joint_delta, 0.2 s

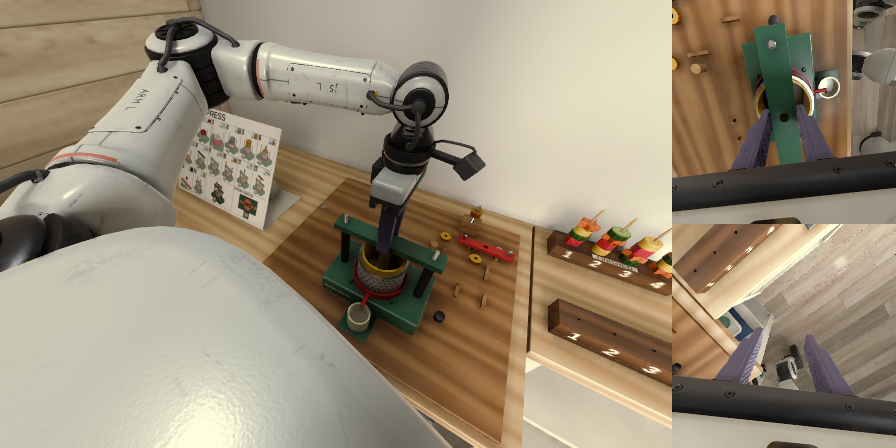R joints 122 46 -124 94 -69 79 69, 490 -279 205, 0 0 -100, -50 -87 0, 60. L joints 108 50 -103 112 -79 87 -15, 420 217 192, 0 0 -100, -97 -26 0, 36. Torso joints 378. Base. Head 46 45. Camera 127 59 550, 49 51 -71, 72 -69 0

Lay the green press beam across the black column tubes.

L500499500499500500500510 B500500500 E500499
